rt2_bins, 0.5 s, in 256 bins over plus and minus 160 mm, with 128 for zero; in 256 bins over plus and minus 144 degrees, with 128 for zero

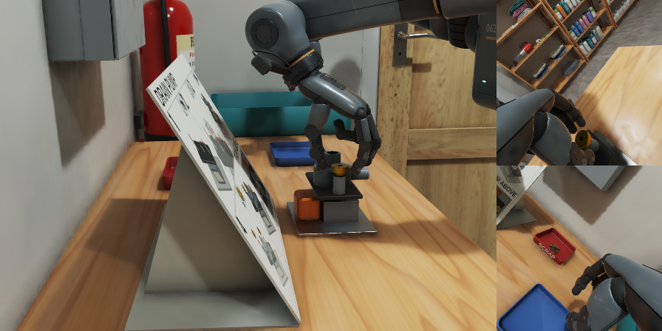R 508 -189 171, -1 0 -100, 100 0 -1, 14, tips 17 26 124, 25 67 125, 6 44 75, -13 40 66. L 570 256 111, 0 -2 -100, 88 -47 1, 35, tips 17 -21 123, 26 -73 125, 6 -73 125, -13 -40 66. Camera 858 1060 341, -17 -95 -27, -98 19 -2

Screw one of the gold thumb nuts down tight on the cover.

0 128 128 128 128 128 128 219 128 128 128 128 128 128 128 128 128 128 128 128 126 129 131 128 128 183 160 128 128 128 128 128 128 128 128 128 128 128 128
